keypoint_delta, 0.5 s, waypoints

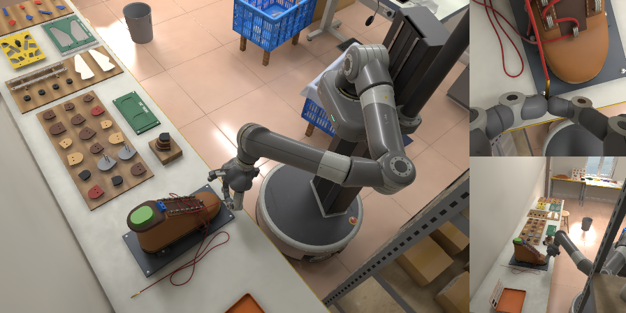R 27 1020 526, -25 95 -20, -30 12 95, 0, tips 0 -12 157, 30 100 174, 0 8 160, -30 100 174. Base. Camera 1128, 4 82 57, 100 -5 0

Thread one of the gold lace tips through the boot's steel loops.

R453514519525508515500501511t500501499i500500500m500497499r500500499 B500500500
